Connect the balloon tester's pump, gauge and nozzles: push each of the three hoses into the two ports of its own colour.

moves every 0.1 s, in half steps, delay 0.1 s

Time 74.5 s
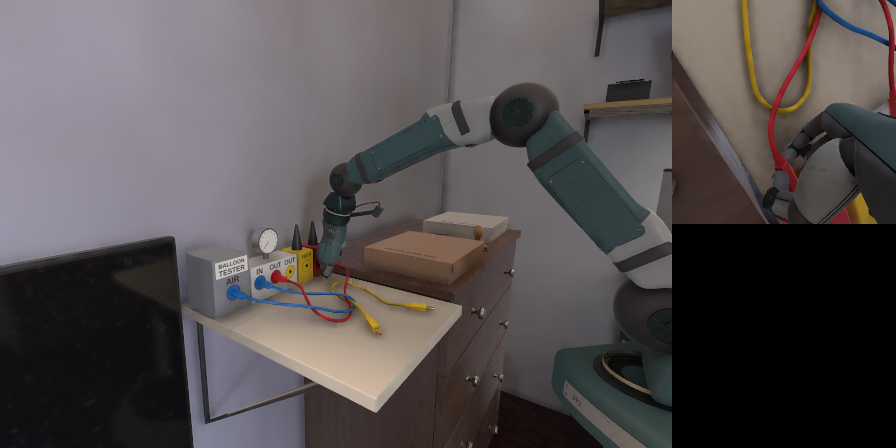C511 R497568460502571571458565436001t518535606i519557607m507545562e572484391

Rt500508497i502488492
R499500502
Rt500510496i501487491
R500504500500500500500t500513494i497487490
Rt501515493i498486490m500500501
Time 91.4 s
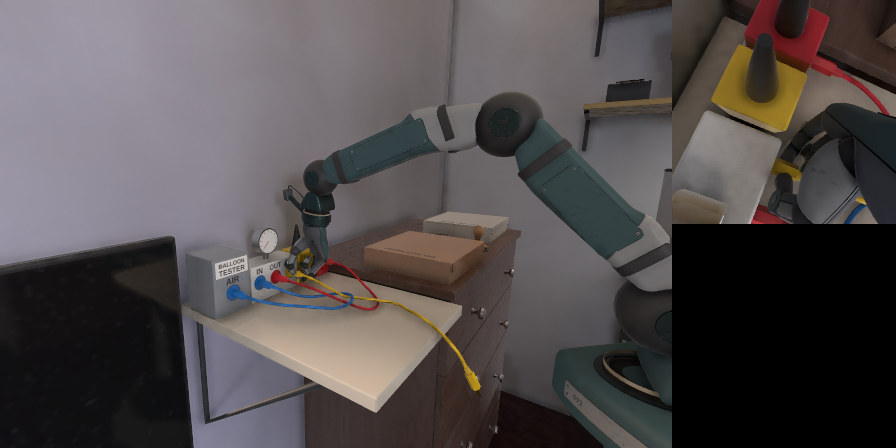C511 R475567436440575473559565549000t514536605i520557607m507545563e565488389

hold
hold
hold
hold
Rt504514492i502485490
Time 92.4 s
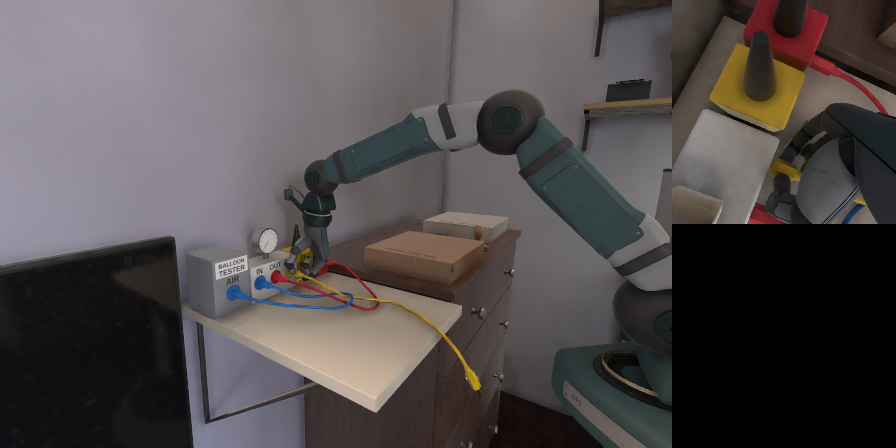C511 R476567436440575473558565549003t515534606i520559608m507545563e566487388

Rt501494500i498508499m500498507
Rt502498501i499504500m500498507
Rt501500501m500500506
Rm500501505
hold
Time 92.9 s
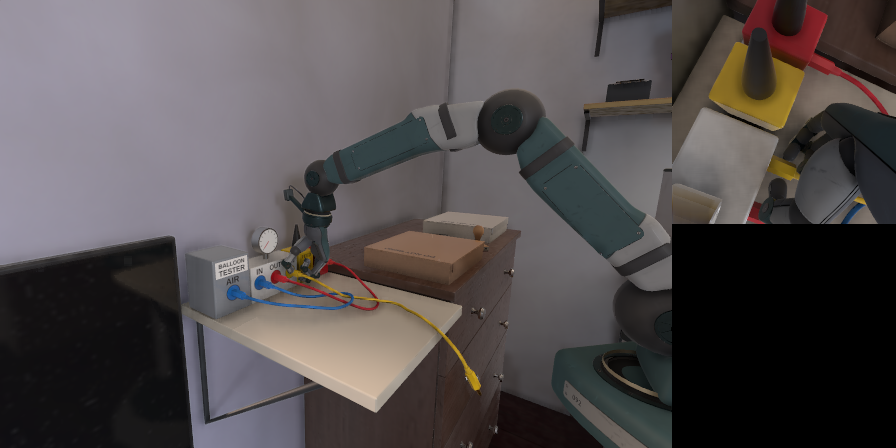C511 R476567435440575473558565549012t517528607i518566607m507543570e566487388

R501498498
R504498497
R514494494
R523492489
R533480483
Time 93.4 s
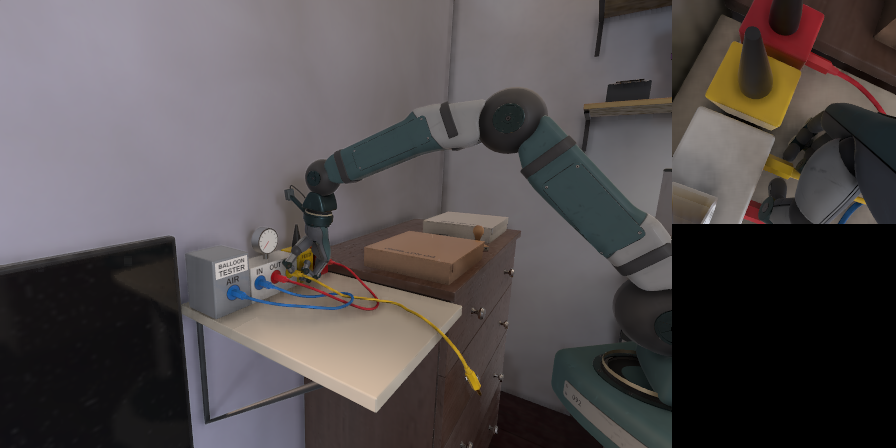C511 R477567435440575473558565549012t517528607i518566608m507544574e567486388

R538468476500498500500
R543458468501484498500
R548456457503464495500
R556466445504442491500
R561478434507422490500
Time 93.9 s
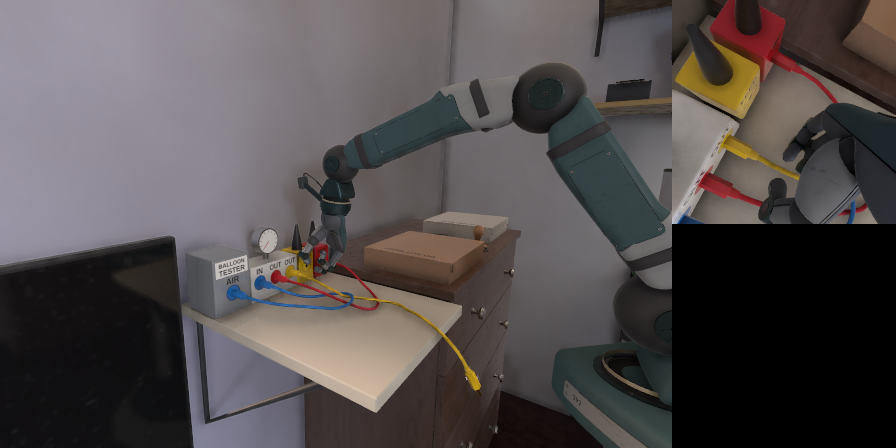C511 R487559427444576467553563556012t517528607i518566608m507544574e577478382

R564486429507408490500
R564490424507402490500
R566494425505398489500
R566496425505396489500
R564500424505394489500
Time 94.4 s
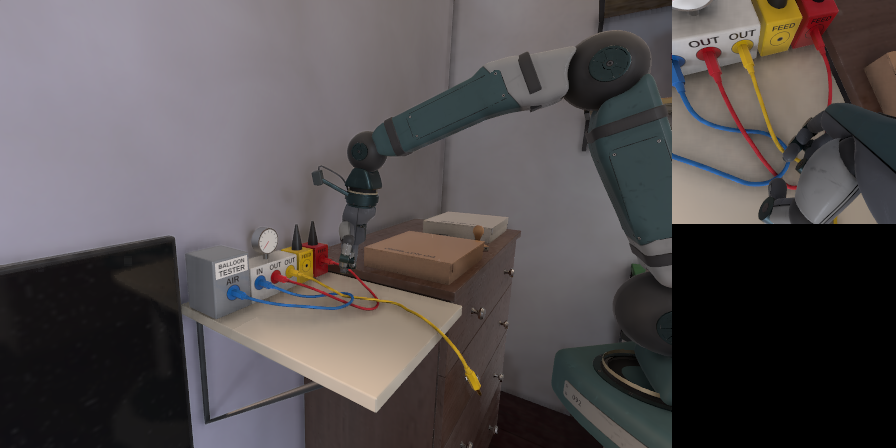C511 R505555409488582444500556583012t517528607i518566608m507544574e590471373

R562506424504394491500
R562512424504390491500
R562516424504388493500
R559516424504390493500
R556514427503394495500
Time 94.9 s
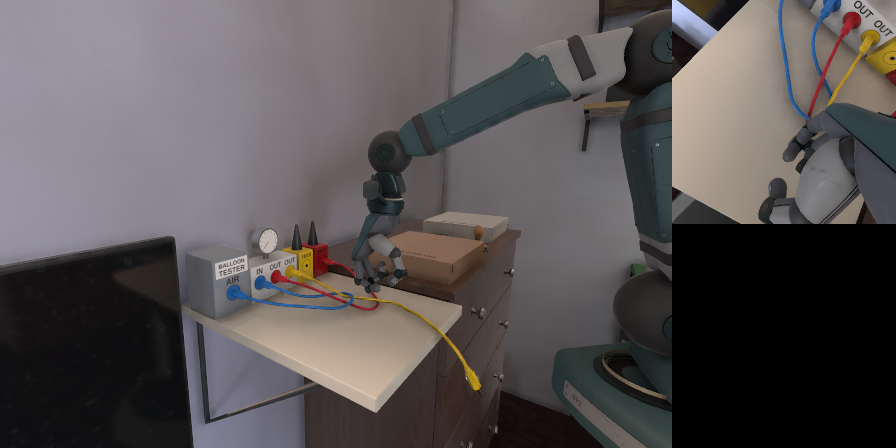C511 R523557390542583464435555552012t517528607i518566608m507544574e600468365

R547510441503412495500
R534508459502436496500
R516504477501464498500
hold
R501500498
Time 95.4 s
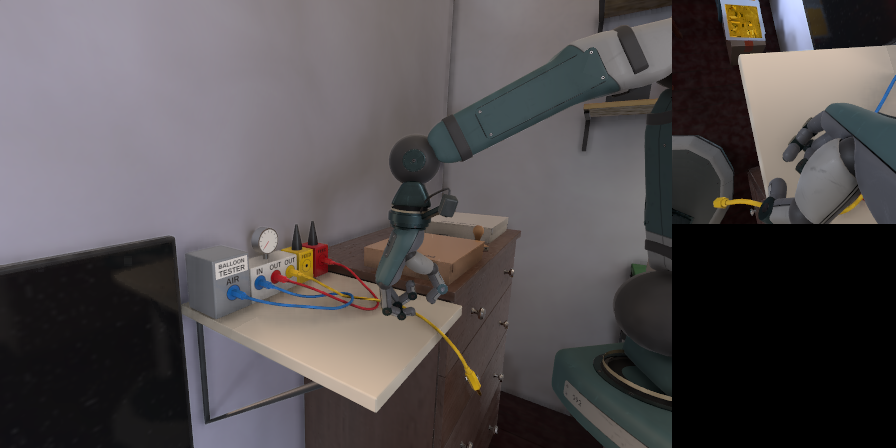C511 R535560378557582500418557501012t517528607i518566608m507544574e608467361

R500500500
hold
R504504500500488500500
R513512500502472501500
R525522499503452504500
R537532498505434507500
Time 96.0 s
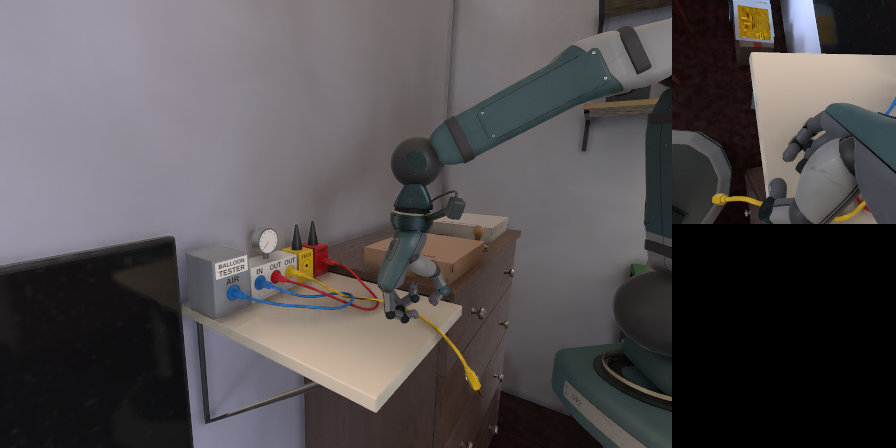C511 R536561378557582506418557493012t517528607i518566608m507544574e609467361

R541538498507422508500
R543538499508420506500
R538538501509426504500
R532538502509436504500
R524532505506452505500
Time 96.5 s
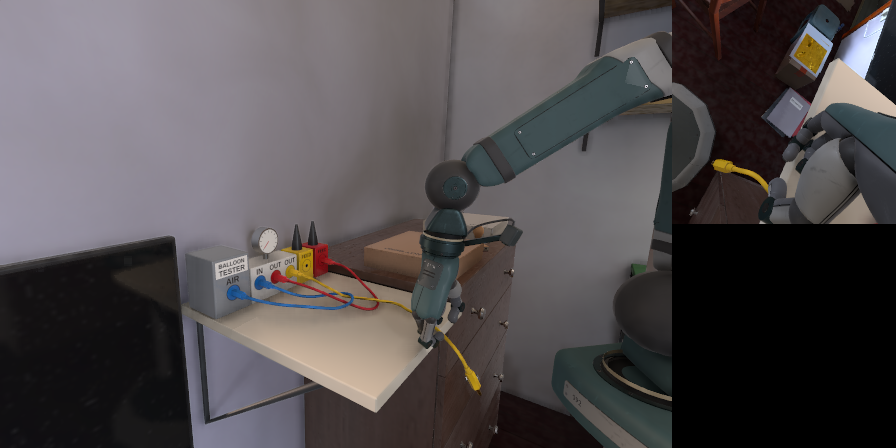C511 R545570380536583542434555448012t517528607i518566608m507544574e618467359

R515524505505466504500
R507514504504480502500
hold
R500502500
hold
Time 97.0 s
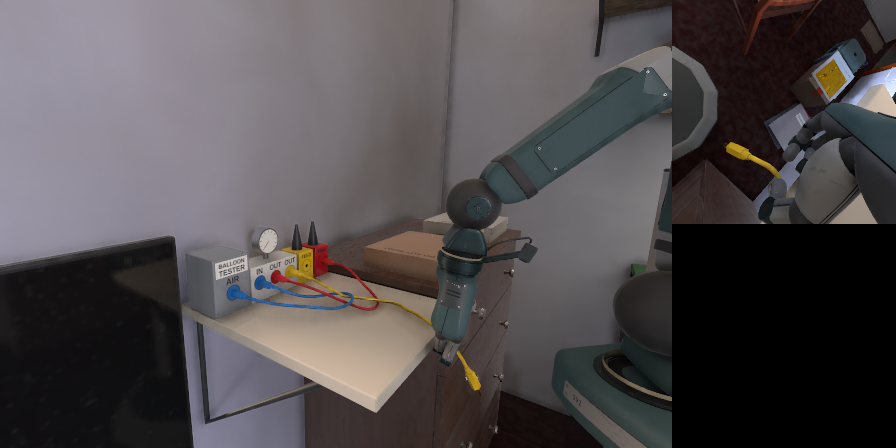C511 R548575381520582553449556434012t517528607i518566608m507544574e621467358

hold
R500504500500506500500
R499510502499512502500
R500518504497514501500
R503522508498514499500
R503520508498512499500
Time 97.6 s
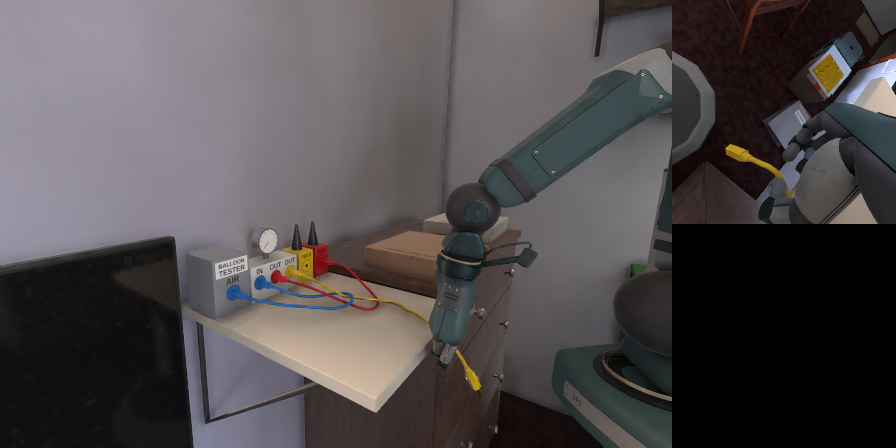C511 R548578381523583551445555437012t517528607i518566608m507544574e619467359

R504514506500508500500
R503508504
hold
hold
Rt501502500i500498500
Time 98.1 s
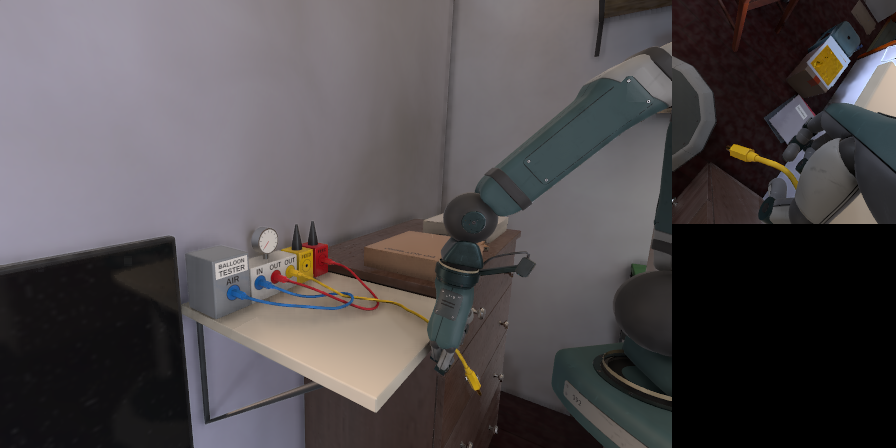C511 R549581382527583549441555440012t517528607i518566608m507544574e617467359

Rt501505500i500495500
hold
Rt500503500i500495500
Rt500502500i501495500
Ri501495500
Rt500502500i501495500
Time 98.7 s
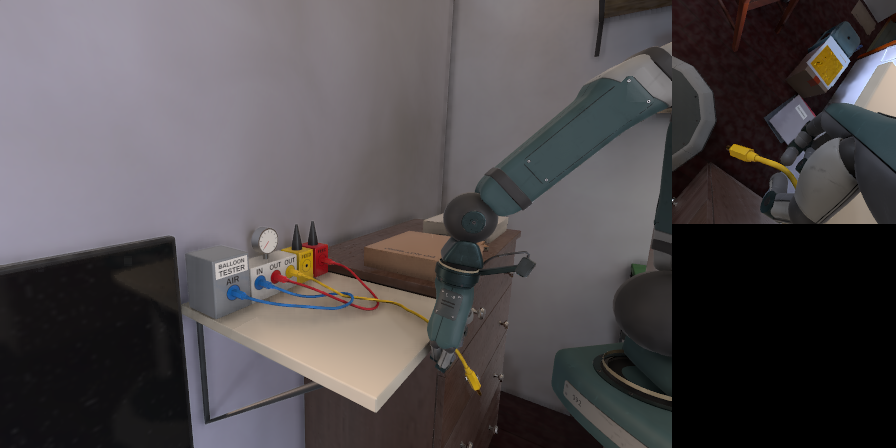C511 R549581382527583549441555440004t518533607i518560608m507544574e617467359

Rt500503500i500495500
Rt500503500i500495500
Rt500503500i501495500
Rt500504499i501495499
Rt500501499i501494498
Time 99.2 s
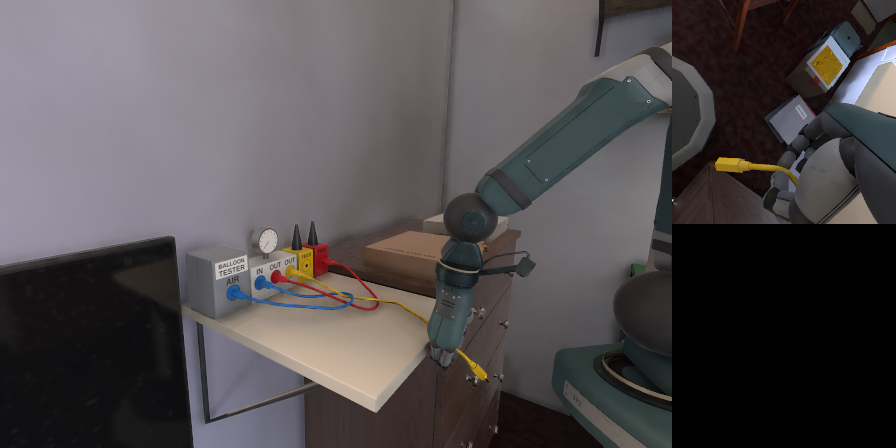C511 R549581382527583549441554440000t518535607i519553609m507544574e617467359

Rt501505496i501494496
Rt501513493i502488492m500500497
Rt502519488i503484487
Rt502519489i503483488m500500497
Rm500500497
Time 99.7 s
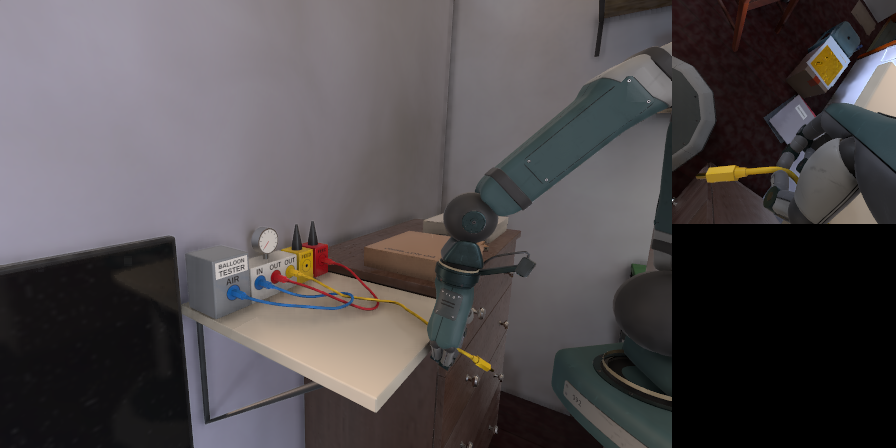C511 R549581382527583549441554440000t518536606i520552608m507544572e617467359

Rm500500497
Rm500500497
Rm500500497
R500494500m500500497
R500488500500502500500m500500497
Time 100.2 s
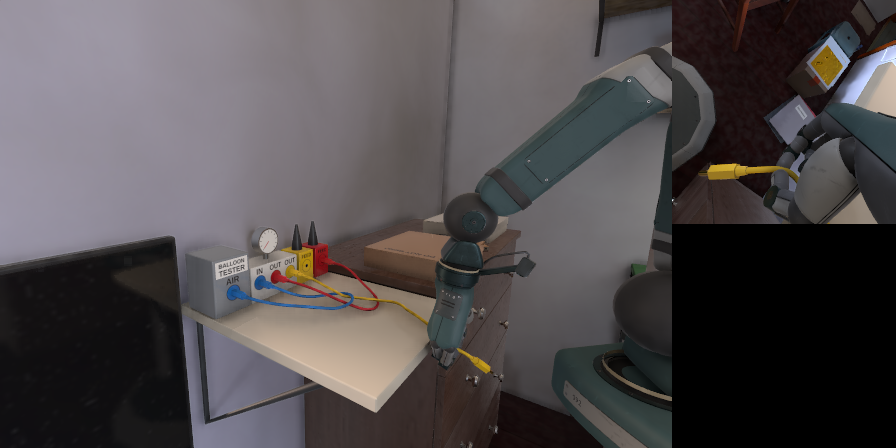C511 R549581382527583549441554440000t518536606i519552608m507544567e617467359

R498476499498506499500m500500497
R494462499498510499500m500501498
R487450498497520501500
R479440501496532503500
R470440503495546506500
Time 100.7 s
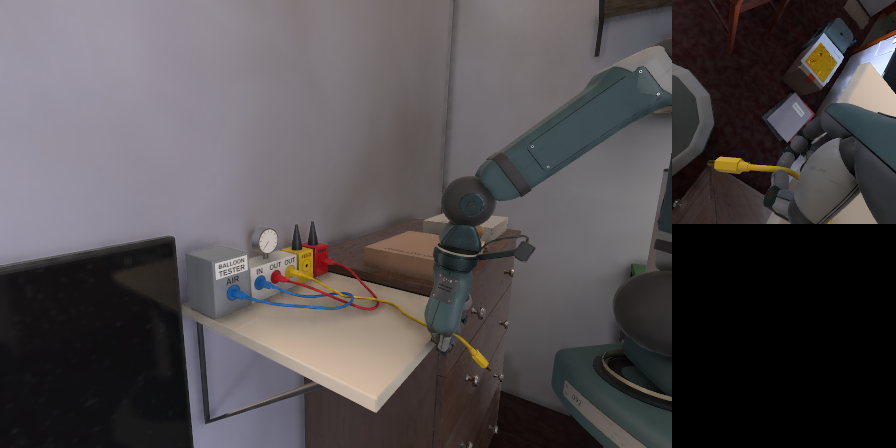C511 R548573382530583546436554445000t518536606i519552608m507545563e621467358

R462448504494560513500
R455462505492570521500
R453476506489576526500
R448486506488578530500
R448492506484578532500
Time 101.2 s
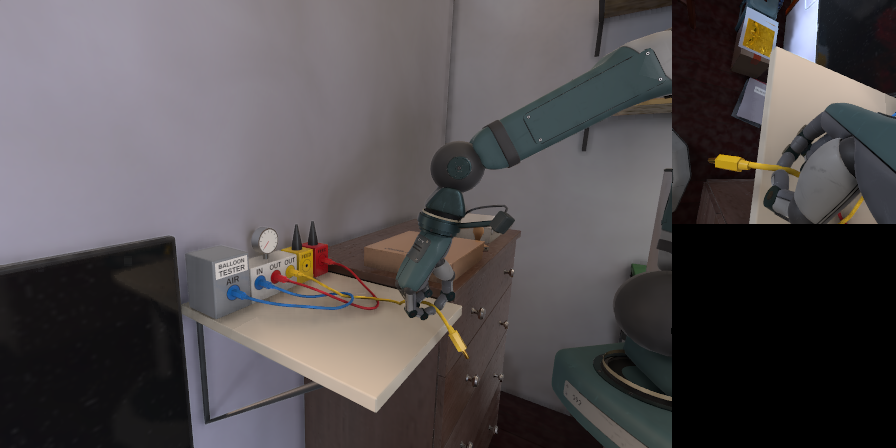C511 R538562382537590521410541483000t518536606i519552608m507545563e622468358

R447498507481578533500
R446506509479576534500
R446514511475574537500
R446520514473572538500
R448524515469568536500
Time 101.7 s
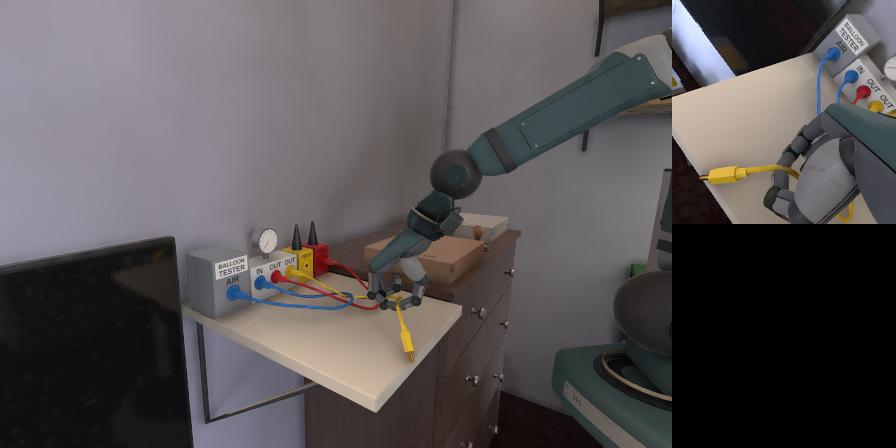C511 R523563382511598486411516542000t518536606i519552608m507545563e620467358

R450528516469564536500
R462530515474550530500
R477532515480536522500
R490534515488524514500
R500538513494514508500
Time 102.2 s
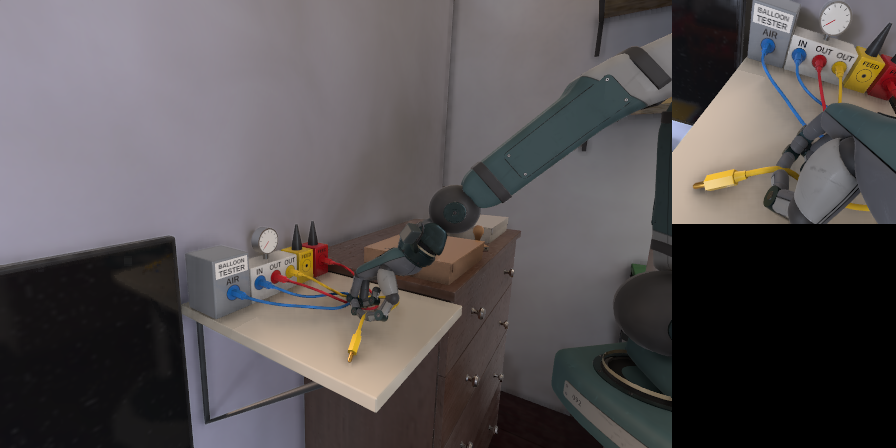C511 R511569385473590466437510577000t518536606i519552608m507545563e612467360

R503530513497508505500
R503522508499504502500
R502512505
R501504503500502500500
hold
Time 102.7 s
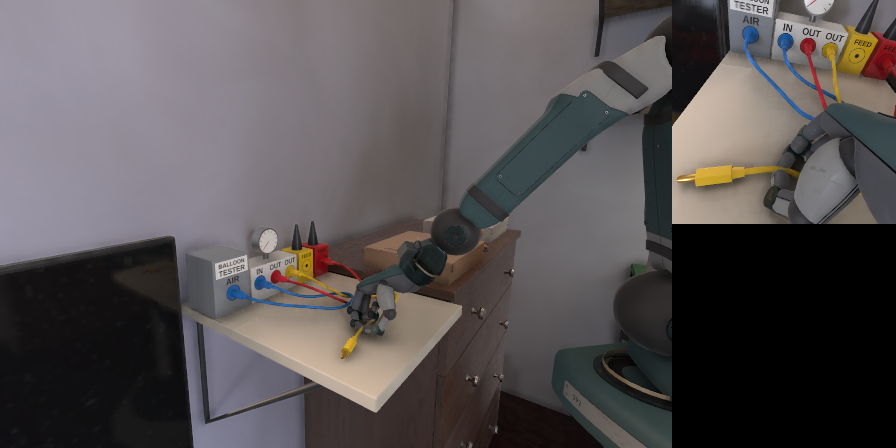C511 R510576387467588466443510581000t518536606i519552608m507545563e607467362

Rt501516491i503485490m500500499
Rt501513493i502488492
Rt501511494i502491493m500500501
Rt500502498i500502498m500499505
Rt499494500i498512500m500497509
Rt499491501i498514500m499499509
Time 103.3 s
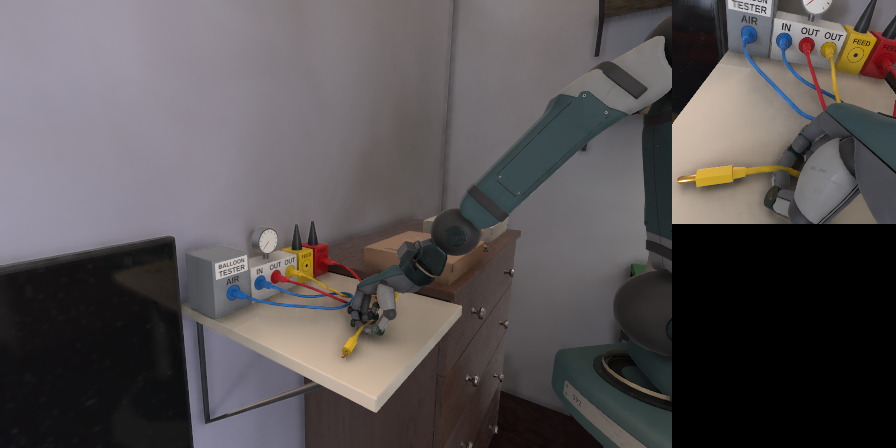C511 R510576388467588466443510582000t518537605i519554607m507544566e607467362

Rt500490502i498513500
Rt500495500i499508500m500501503
Rt500499500i499505501m500500502
hold
R499502497504494497500
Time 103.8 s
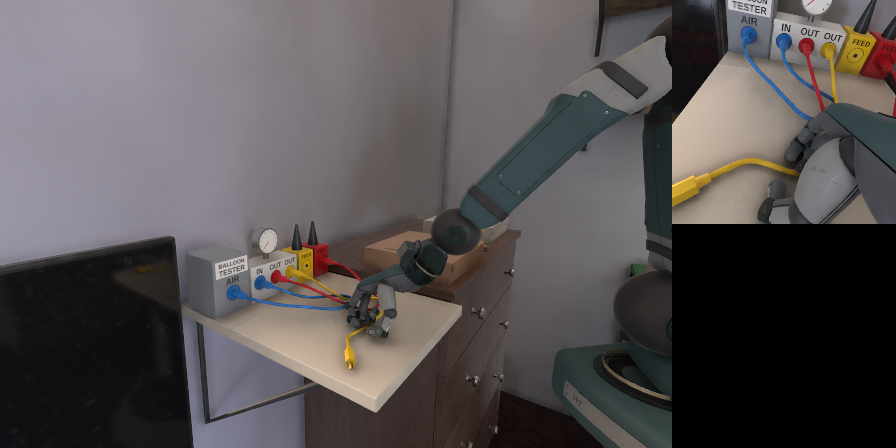C511 R510575388466588466443510582013t517527607i517568607m506543574e607467362

R495502491507486495500i500501501
R490502484515474492500
R485500477524460487500i500500501
R483500471529452485500i500499501
R484500470529448485500
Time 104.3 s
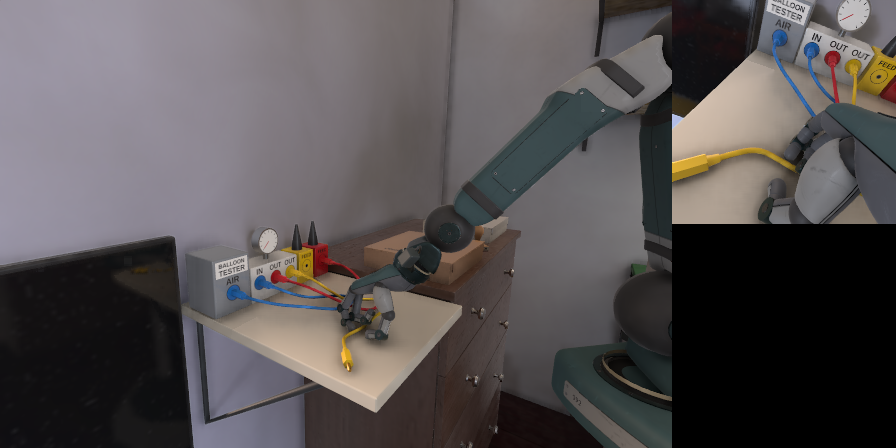C511 R509576385480594472427505569013t517528607i517569608m506543574e606467362

R486500473524458487500i500498500
R489498481517470493500i500498500
R495498488509484495500
hold
R499500497500498500500
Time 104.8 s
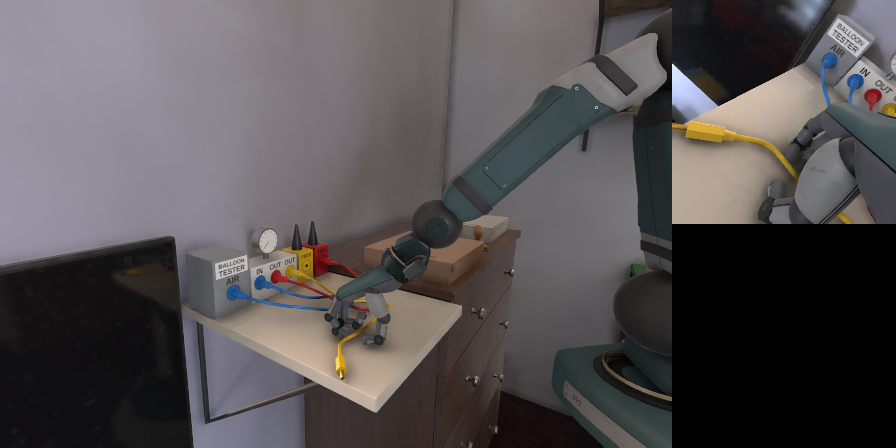C511 R507576381494598484411502546012t517528607i517566608m506543574e604468363

hold
hold
R497496496
R495490493500498500500
R489486481500492500500
R484484465503486499500
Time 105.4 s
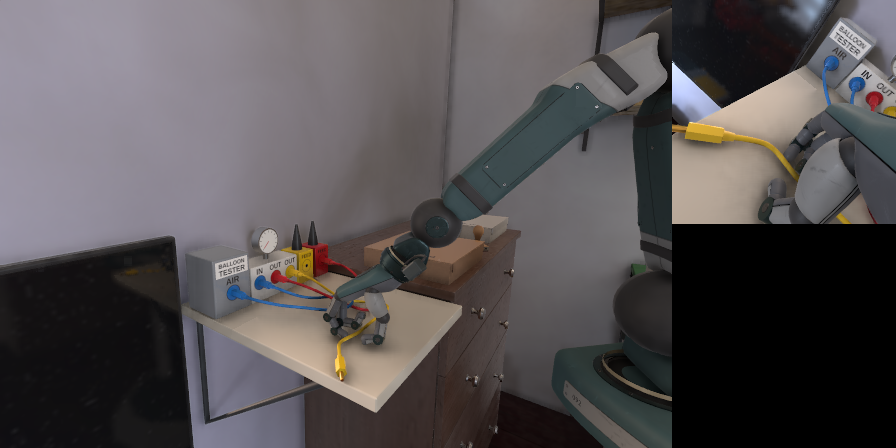C511 R507575380494598484411502545012t517528607i517566608m506543574e604468362

R479488447503482499500
R475492437503478499500
R480496441503480499500
R485498453503484499500
R492500471
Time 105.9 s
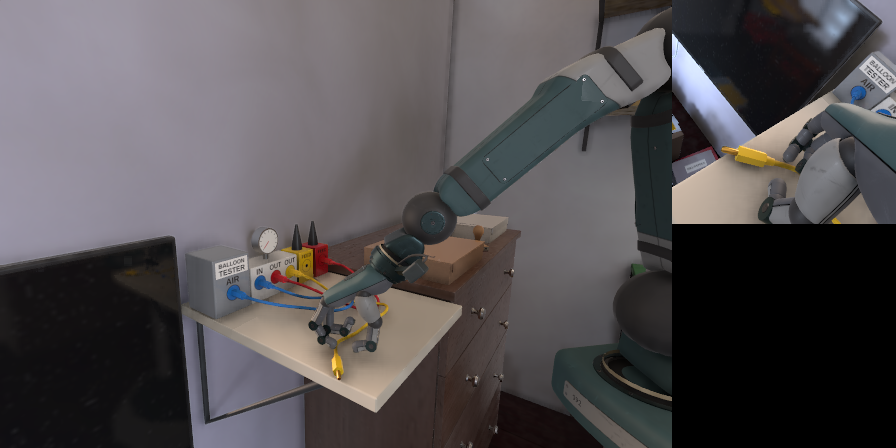C511 R502572368497599486405502531012t517528607i517566608m506543574e602468361

R495500487500496500500
hold
hold
hold
hold
R496508494503494499500
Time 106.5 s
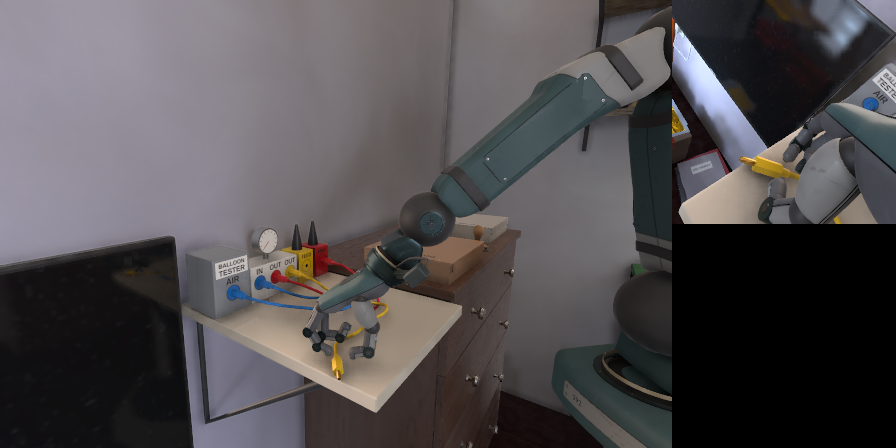C511 R501572365498599486404502527012t517528607i517566608m506543574e601468361

R493518492506490501500
R493524492506490501500
R495520496
R499512497
R500506500500500500500
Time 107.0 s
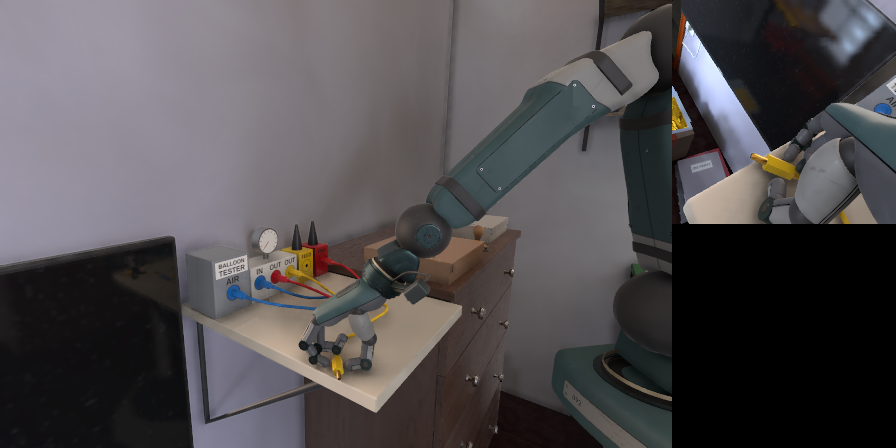C511 R499576363498599490402500521012t517528607i517566608m506543574e598468361

hold
R500504500
Rt501504500i501495500
hold
Ri500495500
Rt500503500i500495500
hold
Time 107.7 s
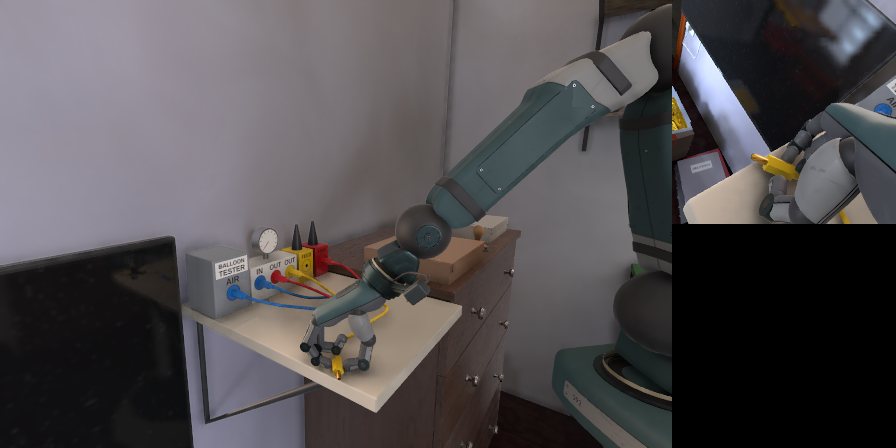C511 R499576363498599490402500521006t518531606i518561607m506543574e597468361

Rt499500500i500498500
Rt500504498i501495498m500500499
Rt501511494i502490494m500500497
Rt502516492i503486491
Rm500500497
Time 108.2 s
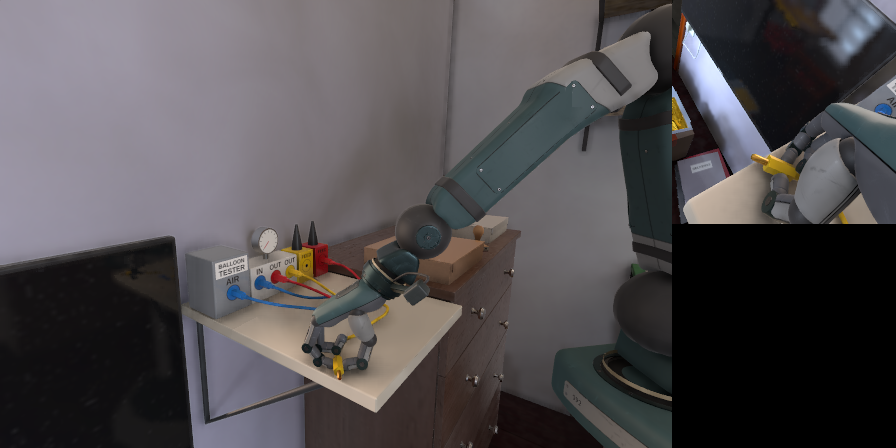C511 R499576363498599490402500521002t518533605i519557607m506543573e597468361

Rt502516493i503485493m500500497
Rm500500497
Rt502515492m500500497
R502502501498502499500t502514492i503487492m500500497
R501502507490516502500t501511494i502489494m500500497
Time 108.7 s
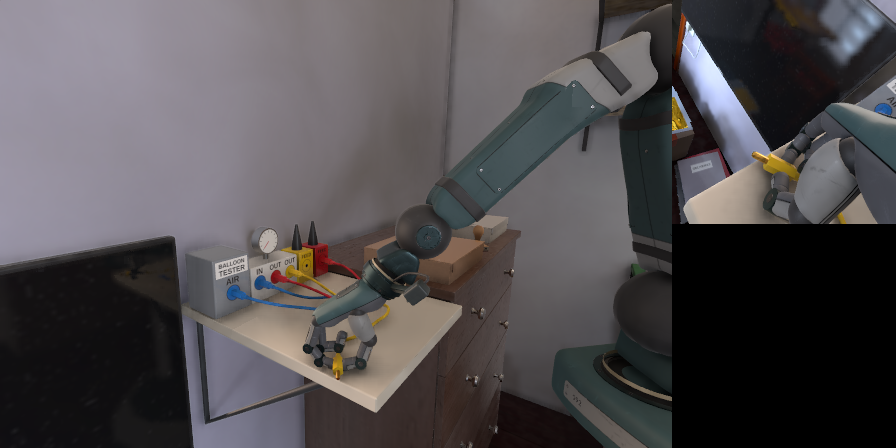C511 R499576363498599490402501521000t518534606i519557607m506543568e597468361

R501502516477536506500t501510495i502491495m500500497
R500502527463556515500t501508496i502492496m500500497
R501502534455566523500t501507497i501493497m500501498
R502504532458560526500
R503506526466546523500t500506497m500501499
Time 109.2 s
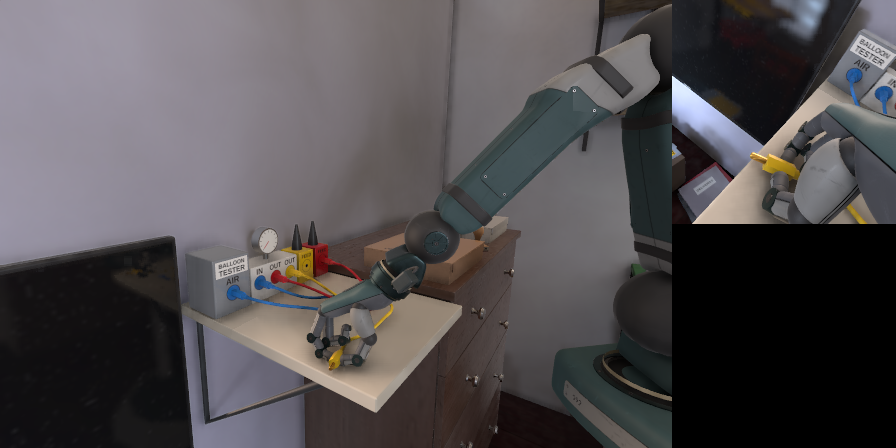C511 R499576367482594471415501553001t518534606i519557607m506544564e599468362

R503506517480526513500i501494497m500501499
R501506507493510505500
Rt500505497
Ri501495498
R501504503t500507496i501493497m500500501
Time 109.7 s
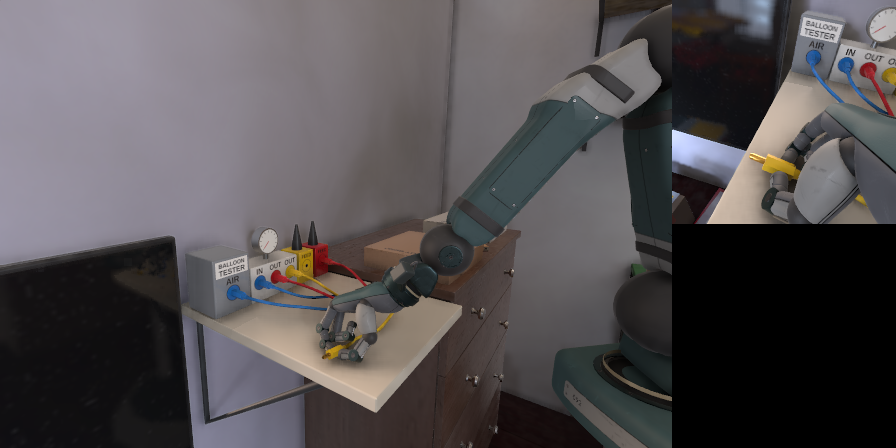C511 R499576370465586462428501569002t519534606i519557607m506545562e599468362

R500498504496504498500t500513493i502488494
R502488510493510496500t501516491i503485492
R501472525487518496500i502485491
R502460541482528496500t502517491i500484491
R502458563475540497500m500500499
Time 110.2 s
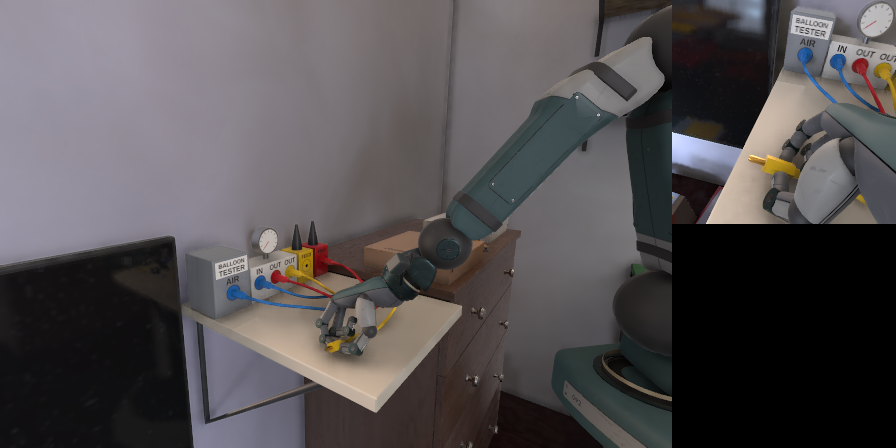C511 R499574372464585461433506574001t518535605i520557607m506545563e602468362

R503460584473548496500
R505462598471554495500
R504464605469558496500
R502470608469560496500
R499478611470558497500
